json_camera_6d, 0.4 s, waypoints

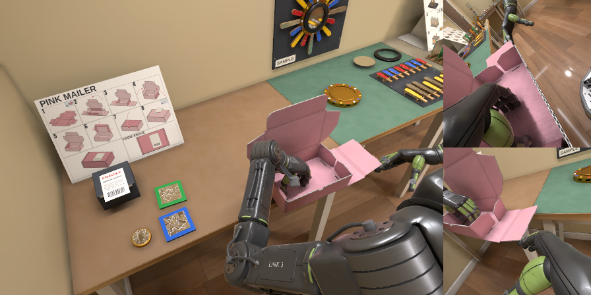R 548 95 953, -59 80 9, -54 -47 69, 96, tips 15 -13 123, 21 104 125, 4 106 125, -13 107 122, -28 102 104. L 230 125 949, 7 71 70, -88 37 -29, 54, tips 15 -11 124, 21 -80 126, 4 -81 125, -12 -83 121, -28 -85 109. Base. Camera 786, -8 -71 -70
{"right": {"position": [0.548, 0.095, 0.953], "rotation": [-0.597, -0.361, -0.716, -0.544, -0.474, 0.692], "gripper": 0.096, "thumb": [0.015, -0.013, 0.123], "index": [0.021, 0.104, 0.125], "middle": [0.004, 0.106, 0.125], "ring": [-0.013, 0.107, 0.122], "little": [-0.028, 0.102, 0.104]}, "left": {"position": [0.230, 0.125, 0.949], "rotation": [0.464, 0.595, -0.656, -0.883, 0.368, -0.291], "gripper": 0.054, "thumb": [0.015, -0.011, 0.124], "index": [0.021, -0.080, 0.126], "middle": [0.004, -0.081, 0.125], "ring": [-0.012, -0.083, 0.121], "little": [-0.028, -0.085, 0.109]}, "base": [0.000, 0.000, 0.000]}

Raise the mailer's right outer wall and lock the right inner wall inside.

{"right": {"position": [0.522, 0.033, 0.915], "rotation": [-0.630, -0.136, -0.764, -0.714, -0.287, 0.639], "gripper": 0.096, "thumb": [0.015, -0.013, 0.123], "index": [0.021, 0.108, 0.123], "middle": [0.004, 0.106, 0.125], "ring": [-0.013, 0.106, 0.122], "little": [-0.028, 0.104, 0.102]}, "left": {"position": [0.231, 0.139, 0.958], "rotation": [0.466, 0.589, -0.660, -0.884, 0.337, -0.323], "gripper": 0.065, "thumb": [0.015, -0.011, 0.124], "index": [0.019, -0.091, 0.125], "middle": [0.003, -0.090, 0.126], "ring": [-0.012, -0.083, 0.121], "little": [-0.028, -0.084, 0.109]}, "base": [0.000, 0.000, 0.000]}
